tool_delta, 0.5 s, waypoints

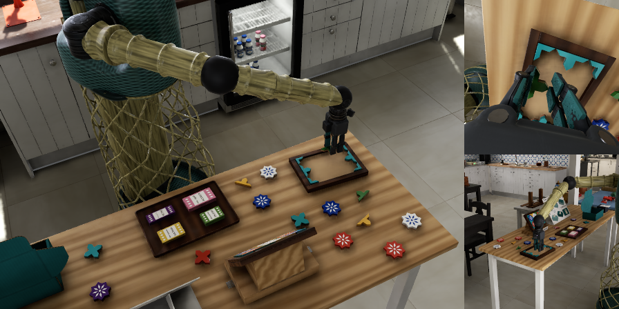R 313 1287 1337, 0 100 0, 33 0 -95, 33. Base. Camera 2134, -4 70 71, 100 6 0

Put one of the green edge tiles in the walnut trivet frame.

R504493512500500501488 B500500500
